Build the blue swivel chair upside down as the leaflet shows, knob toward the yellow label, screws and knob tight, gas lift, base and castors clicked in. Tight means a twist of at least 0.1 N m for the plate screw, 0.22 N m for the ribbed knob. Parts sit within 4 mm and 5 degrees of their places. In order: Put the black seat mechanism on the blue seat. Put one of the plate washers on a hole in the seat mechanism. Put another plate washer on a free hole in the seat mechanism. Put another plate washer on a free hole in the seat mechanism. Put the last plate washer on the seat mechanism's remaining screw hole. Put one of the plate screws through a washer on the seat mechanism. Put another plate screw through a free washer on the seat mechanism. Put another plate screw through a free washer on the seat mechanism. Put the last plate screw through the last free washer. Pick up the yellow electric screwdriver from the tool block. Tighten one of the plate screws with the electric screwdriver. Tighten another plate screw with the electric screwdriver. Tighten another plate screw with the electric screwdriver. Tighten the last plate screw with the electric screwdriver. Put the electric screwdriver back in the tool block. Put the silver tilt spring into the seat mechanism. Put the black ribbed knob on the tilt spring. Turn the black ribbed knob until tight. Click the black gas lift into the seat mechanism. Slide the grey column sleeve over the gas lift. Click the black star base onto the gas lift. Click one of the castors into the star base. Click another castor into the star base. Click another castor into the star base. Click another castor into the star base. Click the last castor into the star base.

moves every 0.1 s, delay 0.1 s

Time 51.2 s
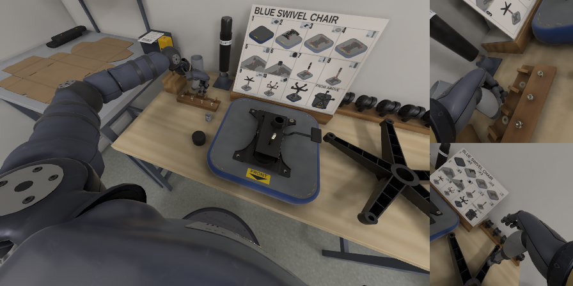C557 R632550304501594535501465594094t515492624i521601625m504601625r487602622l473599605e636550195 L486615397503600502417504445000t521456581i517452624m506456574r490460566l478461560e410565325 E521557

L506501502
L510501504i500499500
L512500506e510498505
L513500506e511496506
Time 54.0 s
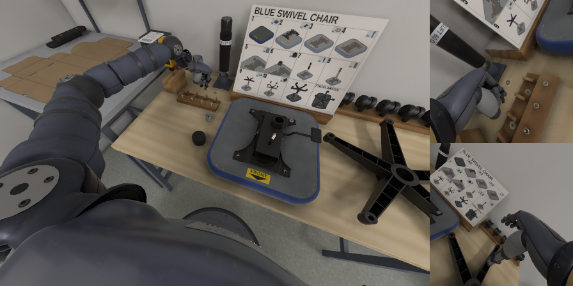C557 R632550304501594535501465594094t515492624i521601625m504601625r487602622l473599605e636550195 L489607398503600502417503445000t521456581i518452625m506456574r490460566l478461560e412562327 E521557

L500492500
L500495500
hold
hold
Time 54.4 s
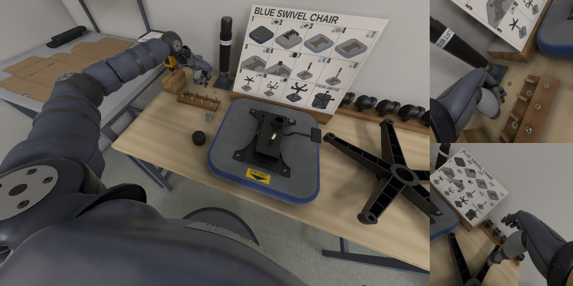C557 R632550304501594535501465594094t515492624i521601625m504601625r487602622l473599605e636550195 L489604398503600502417503445000t521456581i518452625m506456574r490460566l478461560e412561327 E521557

hold
Lt500500502i499497501
Lt499502518i497483504
Lt497519538i497463504
Lt495542540i498452499l501500500
Lt496552523i500459496
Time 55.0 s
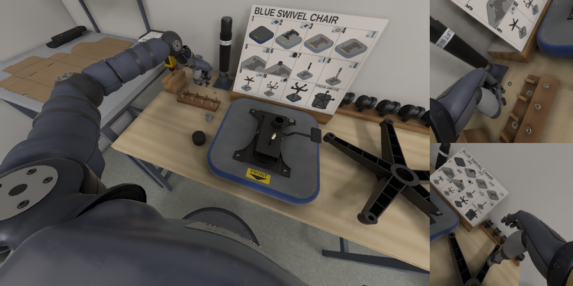C557 R632550304501594535501465594094t515492624i521601625m504601625r487602622l473599605e636550195 L489604398503600502417503445000t519459601i515435628m506456574r490460566l478461560e412561327 E521557

Lt498537505
Lt499518497
hold
Lt500503499
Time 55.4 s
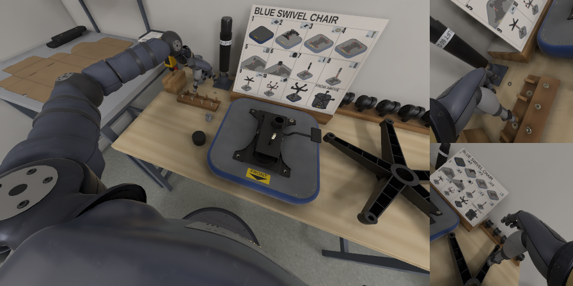C557 R632550304501594535501465594094t515492624i521601625m504601625r487602622l473599605e636550195 L489604398503600502417503445068t515509624i515395624m506456574r490460566l478461560e412561327 E521557

hold
Lt500489501i500513502
L501500500500501500500t500484500i500518497
L502500501t500485498i500516495
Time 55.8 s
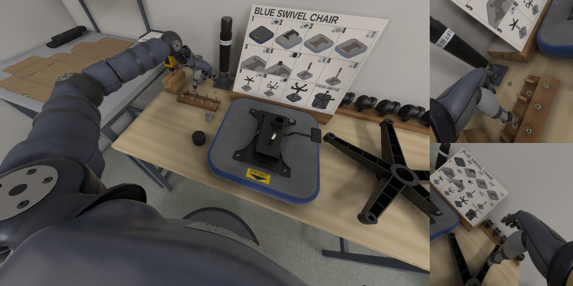C557 R632550304501594535501465594094t515492624i521601625m504601625r487602622l473599605e636550195 L489604398503600502417503445061t515506624i515403625m506456574r490460566l478461560e412561327 E521557

L504501502501502501500t500489492i500513485
L505502502501503501500t500488484i501511486
L506502502501504501500t500490486i501510490
L507502503502504501500t501489491i502510497
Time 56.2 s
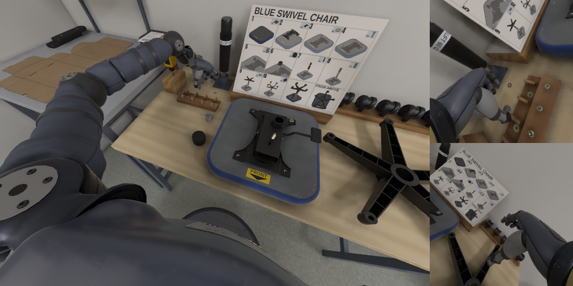C557 R632550304501594535501465594094t515492624i521601625m504601625r487602622l473599605e636550195 L490605398502600503414503448032t516487612i516423609m506456574r490460566l478461560e414562328 E521557

L508503503502505502500t501489497i501506500
L510504503502506502500t501490499i500505500
L510504504502506502500t500498499i500503500
L511504504503506502500
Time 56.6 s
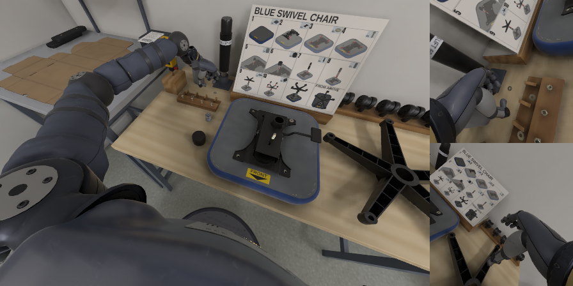C557 R632550304501594535501465594094t515492624i521601625m504601625r487602622l473599605e636550195 L494606400499600506411502455016t517475607i517431608m506456574r490460566l478461560e418562330 E521557

L510505504503506502500t500501500
L509506503502506502500t500497500
L507506503502505501500t500499500i500503499
L506506503502504501500t500499500i500501500e507498503
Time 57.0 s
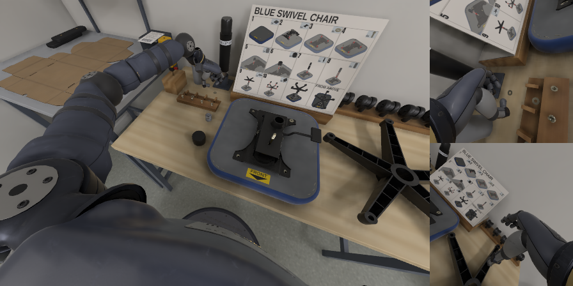C557 R632550304501594535501465594094t515492624i521601625m504601625r487602622l473599605e636550195 L498609402497600509407500464015t517475607i517432608m506456574r490460566l478461560e424563332 E521557

L505505502501503501500t500499499i500502499e506498502
L504504501501503501500t501498500i500499500
L502505500
L501504501
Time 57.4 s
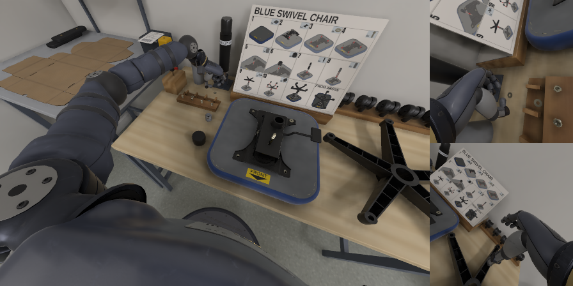C557 R632550304501594535501465594094t515492624i521601625m504601625r487602622l473599605e636550195 L500611403496599511405500468013t517473606i517433607m506456574r490460566l478461560e426563333 E521557

L500503501
L500502500
hold
hold
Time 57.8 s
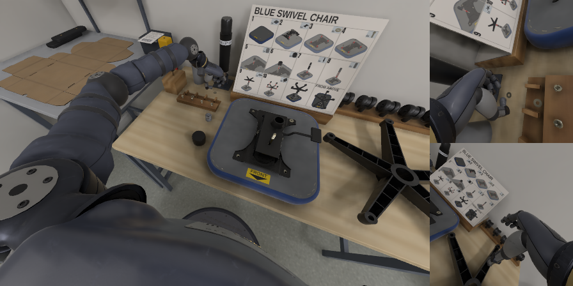C557 R632550304501594535501465594094t515492624i521601625m504601625r487602622l473599605e636550195 L500612403496599511405500468013t518473606i517433608m506456574r490460566l478461560e427564333 E521557

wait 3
L500503500
L501507500
L501512501501501500500
L500514501
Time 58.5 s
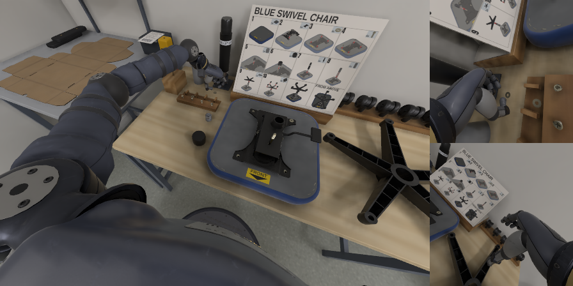C557 R632550304501594535501465594094t515492624i521601625m504601625r487602622l473599605e636550195 L501614403496599512405500468013t518473606i517433608m506456574r490460566l478461560e427565333 E521557

L500513500
L501510500
L500508499
L500505500
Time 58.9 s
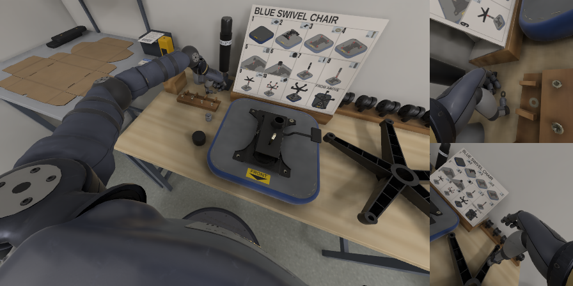C557 R632550304501594535501465594094t515492624i521601625m504601625r487602622l473599605e636550195 L501619403496599512405500469013t518473606i517433607m506456574r490460566l478461560e428567332 E521557

L499503500
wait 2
Lt500496500i500504501
hold
Lt500496500i500504501
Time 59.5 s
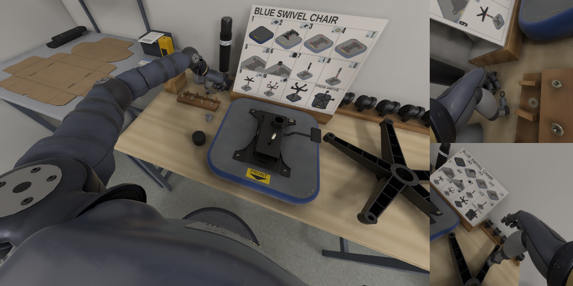C557 R632550304501594535501465594094t515492624i521601625m504601625r487602622l473599605e636550195 L501620403497599512405501469012t518472606i517433607m506456574r490460566l478461560e428568332 E521557

Li501504501
Lt500498500i501504501
Lt500498500i500505501
Lt500498500i500505501
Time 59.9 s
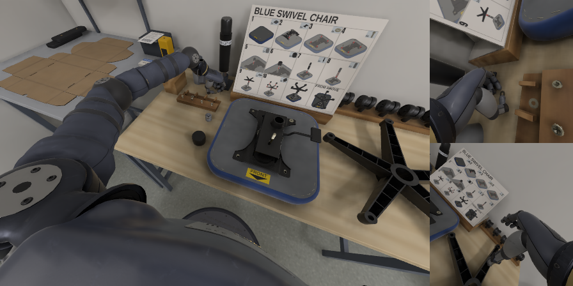C557 R632550304501594535501465594094t515492624i521601625m504601625r487602622l473599605e636550195 L501619403497599512405501469005t518468606i518439607m506456574r490460566l478461560e428568332 E521557

Lt500497500i500504501
Lt500501500i500501500
Lt500499498i500502498m500500499r500500499l500499499
Lt501497498i501503498m500500497r500500497l501500497
Li501504499m500500497l501499497
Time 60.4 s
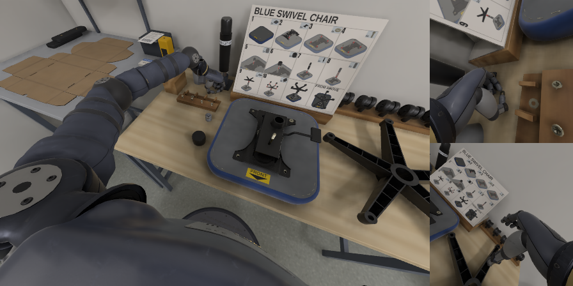C557 R632550304501594535501465594094t515492624i521601625m504601625r487602622l473599605e636550195 L501619403497599512405501469003t517467606i518442607m506456574r490460566l478461559e428568332 E521557

Lm500500497r500500497
Lt500497498m500500497r500500497l501500498
Lm500500497r500500497l500500498
Lm500500497r500500497l500500498
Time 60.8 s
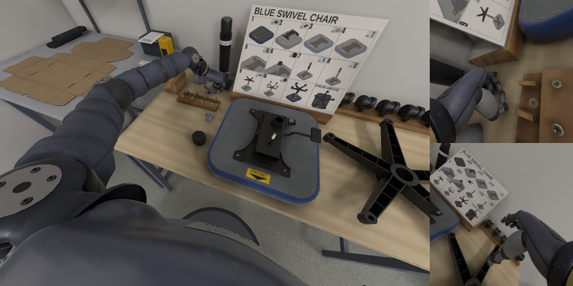C557 R632550304501594535501465594094t515492624i521601625m504601625r487602622l473599605e636550195 L501619403497599513405501469003t518467606i519442607m506456570r490460562l479460556e428568332 E521557

hold
Lm500500497r500499498l500499498
L499502500
L499500500
L499498500m500499499r499499499l500499499
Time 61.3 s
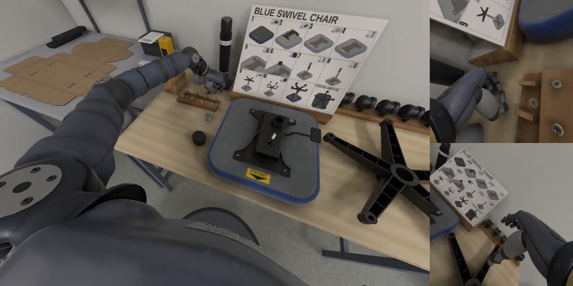C557 R632550304501594535501465594094t515492624i521601625m504601625r487602622l473599605e636550195 L501619403497599512405501469003t518467606i519442607m506456565r491459559l479460553e428568332 E521557

L499493499
L499488497500499500500
L498481494t500497500i500502500r500499499
L498474491500498500500t500499502i500501502m500501510r500501508l501502507
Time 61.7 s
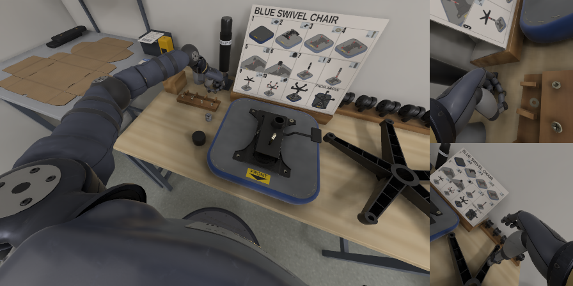C557 R632550304501594535501465594094t515492624i521601625m504601625r487602622l473599605e636550195 L501617403496599512405500468000t518464604i519445606m506455564r490458558l478459552e427566332 E521557

L498467487500497500500t500497502i500503501
L498461482499496500500t500497501r500501507e483479497
L500461478499495500500t500496500
L503475483t500496500l500500501
